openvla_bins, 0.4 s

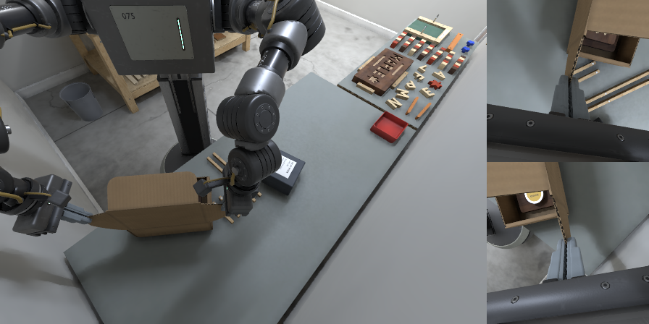R -377 133 524, 23 49 84, 12 84 -53, 2. L -45 109 557, -31 53 79, -12 -84 53, 2. Base. Camera 1594, 4 -54 -84

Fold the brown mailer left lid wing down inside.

128 123 131 127 140 146 1 127 124 130 129 117 110 0 128 128 128
